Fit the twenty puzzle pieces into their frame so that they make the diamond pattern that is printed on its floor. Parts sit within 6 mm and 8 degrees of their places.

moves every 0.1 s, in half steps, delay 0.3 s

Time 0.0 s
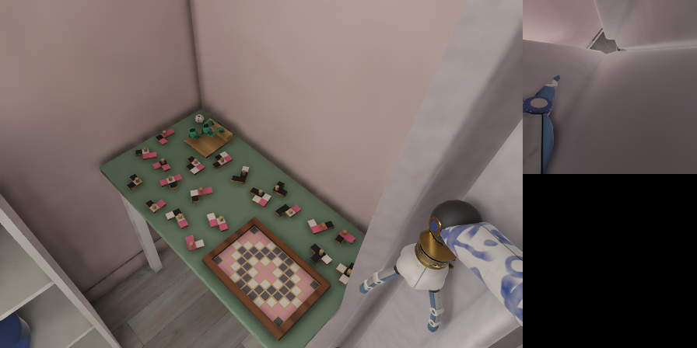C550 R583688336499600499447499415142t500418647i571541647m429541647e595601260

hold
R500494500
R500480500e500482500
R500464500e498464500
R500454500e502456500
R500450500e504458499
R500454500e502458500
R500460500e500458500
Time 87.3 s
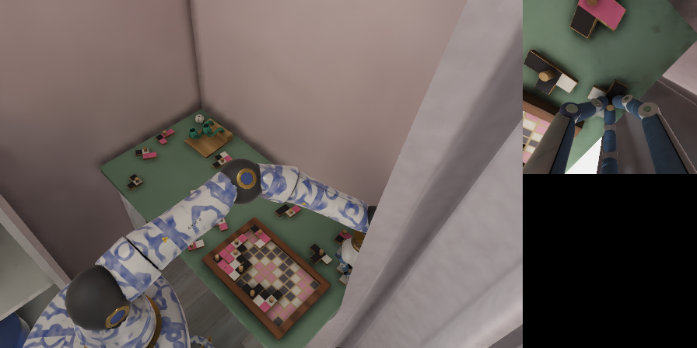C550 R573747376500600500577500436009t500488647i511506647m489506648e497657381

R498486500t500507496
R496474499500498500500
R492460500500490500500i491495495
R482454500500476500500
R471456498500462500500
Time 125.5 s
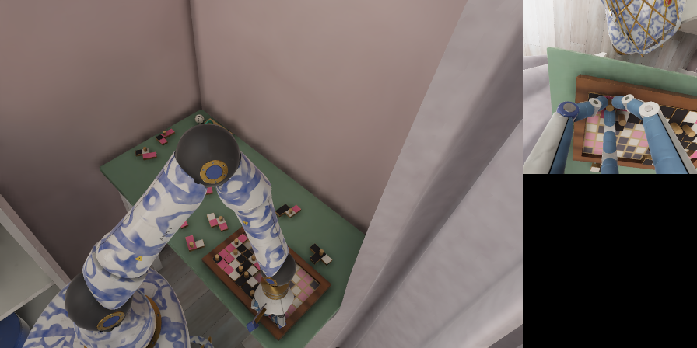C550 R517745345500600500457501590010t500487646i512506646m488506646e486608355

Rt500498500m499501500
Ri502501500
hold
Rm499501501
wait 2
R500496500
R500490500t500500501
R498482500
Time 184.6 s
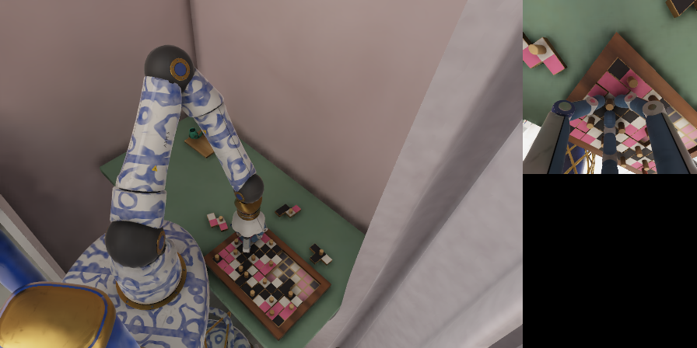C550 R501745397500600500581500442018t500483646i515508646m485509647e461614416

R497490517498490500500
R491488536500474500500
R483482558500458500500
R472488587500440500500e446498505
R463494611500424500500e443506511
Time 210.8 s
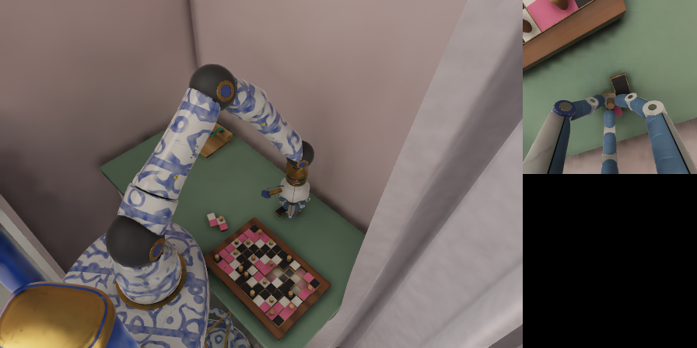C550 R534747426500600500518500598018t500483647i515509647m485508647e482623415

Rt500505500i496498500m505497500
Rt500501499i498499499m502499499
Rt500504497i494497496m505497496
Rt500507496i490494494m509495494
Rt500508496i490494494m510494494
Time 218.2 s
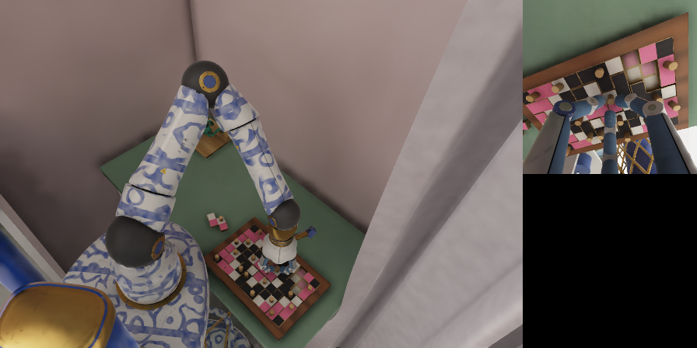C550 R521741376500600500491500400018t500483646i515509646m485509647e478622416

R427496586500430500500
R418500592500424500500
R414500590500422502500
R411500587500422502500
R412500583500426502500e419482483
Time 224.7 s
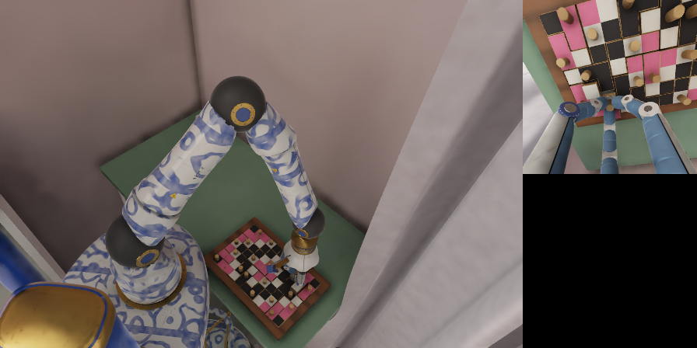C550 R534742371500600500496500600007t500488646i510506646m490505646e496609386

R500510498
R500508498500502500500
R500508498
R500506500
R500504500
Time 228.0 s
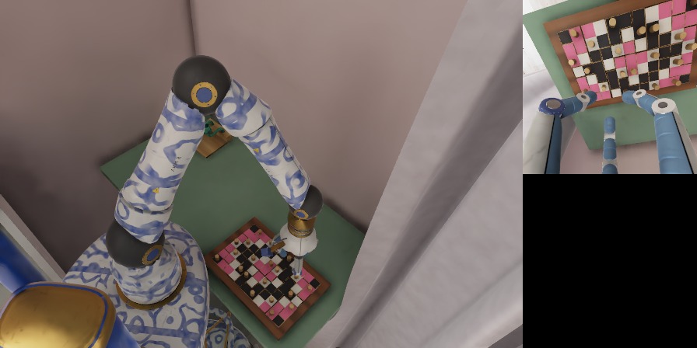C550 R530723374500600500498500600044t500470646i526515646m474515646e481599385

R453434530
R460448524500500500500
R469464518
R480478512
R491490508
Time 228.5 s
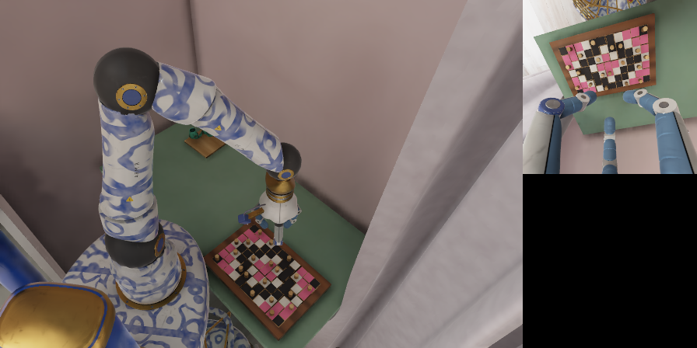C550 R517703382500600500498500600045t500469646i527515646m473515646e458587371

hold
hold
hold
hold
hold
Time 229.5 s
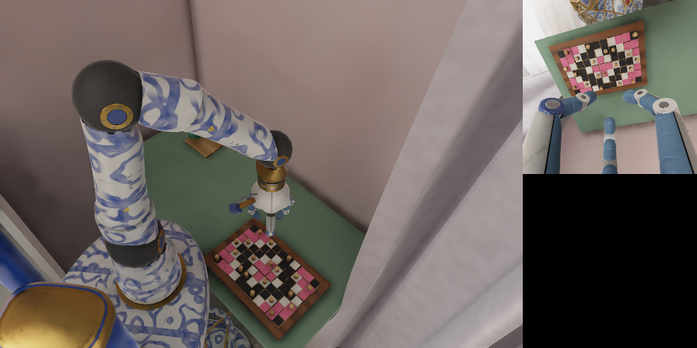C550 R513699384500600500498500600045t500469646i527515646m473515646e455585360

hold
hold
hold
hold
hold
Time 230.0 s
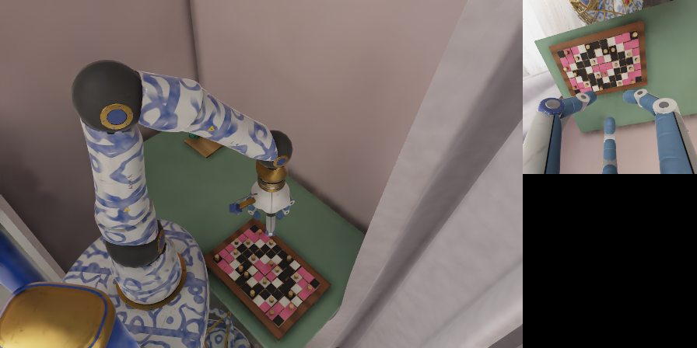C550 R513699384500600500498500600045t500469646i527515646m473515646e455585360

done
